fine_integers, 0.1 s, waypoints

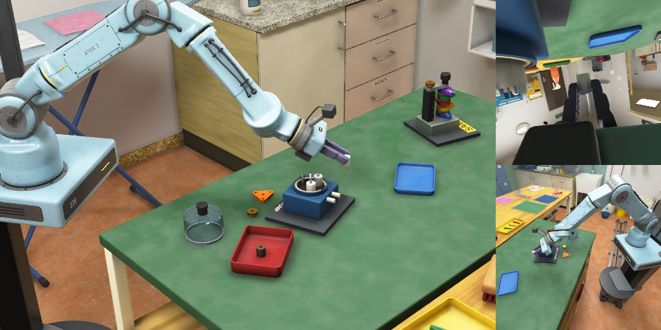R 804 52 110, 85 10 -51, -12 99 -1, 18. Base. Camera 1046 -1432 920, -26 84 -48, 96 27 -5
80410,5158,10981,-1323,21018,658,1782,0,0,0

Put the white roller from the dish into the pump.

74715,852,12353,-1040,21110,509,0,-11,-17,8
